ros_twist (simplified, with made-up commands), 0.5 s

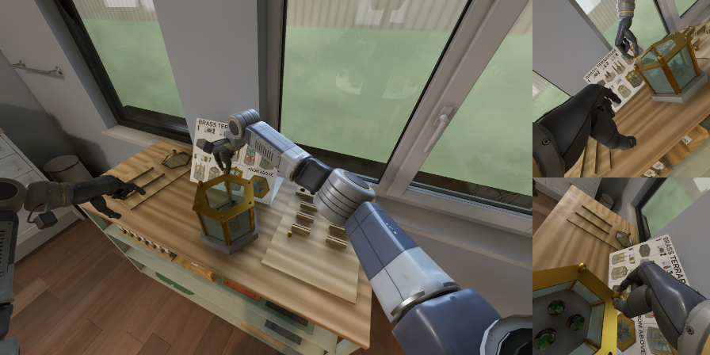R 681 91 210, 0 0 -100, 76 64 0, 4, tips 15 33 124, 16 59 125, 7 45 63, -10 43 56, -22 42 51. L 552 367 202, 24 -24 -94, -67 66 -34, 51, tips 15 -2 124, 15 -92 125, 6 -44 74, -10 -40 66, -21 -39 60. Base. Camera 119 -5 651, 75 -7 -66, -9 -100 0

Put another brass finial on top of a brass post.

right_twist: {linear: {x: -0.001, y: 0.000, z: -0.016}, angular: {x: 0.00, y: 0.00, z: 0.00}}
right_gripper: {position: 0.000}
right_thumb: {thumb_x: 0.000, thumb_y: 0.000, thumb_z: 0.000}
right_index: {index_x: 0.000, index_y: 0.000, index_z: 0.000}
right_middle: {middle_x: 0.000, middle_y: 0.000, middle_z: 0.000}
right_ring: {ring_x: 0.000, ring_y: 0.000, ring_z: 0.000}
right_little: {little_x: 0.000, little_y: 0.000, little_z: 0.000}
left_twist: {linear: {x: 0.000, y: 0.000, z: 0.000}, angular: {x: 0.00, y: 0.00, z: 0.00}}
left_gripper: {position: 0.051}
left_thumb: {thumb_x: 0.000, thumb_y: 0.000, thumb_z: 0.000}
left_index: {index_x: 0.000, index_y: 0.000, index_z: 0.000}
left_middle: {middle_x: 0.000, middle_y: 0.000, middle_z: 0.000}
left_ring: {ring_x: 0.000, ring_y: 0.000, ring_z: 0.000}
left_little: {little_x: 0.000, little_y: 0.000, little_z: 0.000}
cmd_vel: {linear: {x: 0.000, y: 0.000}, angular: {z: 0.000}}
